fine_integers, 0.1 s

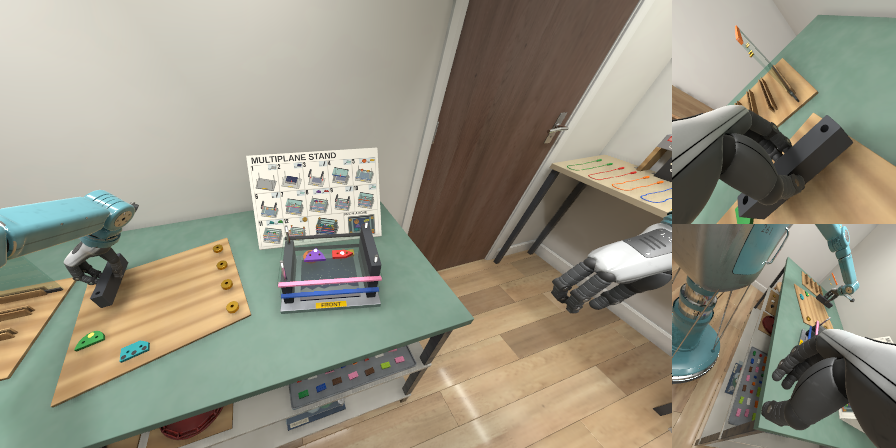R 383 -369 232, 0 0 -100, -3 100 0, 26, tips 16 26 125, 24 67 126, 6 68 126. L 489 624 69, 0 0 -100, 41 -91 0, 19, tips 15 -29 124, 24 -63 125, 6 -62 125. Base. Head 4 39. Camera 152 6 557, 77 6 -63, 7 -100 0
38322,-36858,23167,487,-31391,0,2647,1550,2587,12459,2375,6698,12562,598,6770,12577,48903,62417,6921,30685,6660,-6,1867,1512,-2888,12417,2387,-6280,12493,623,-6230,12520,0,0,0,717,6877

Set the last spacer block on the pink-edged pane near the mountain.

38343,-36853,23152,486,-31391,3,2641,1562,2587,12461,2373,6691,12554,595,6763,12578,50367,61009,8535,31263,2972,-10,365,1697,-4918,11767,2259,-5404,12230,564,-5163,12053,-3,6,0,733,6885
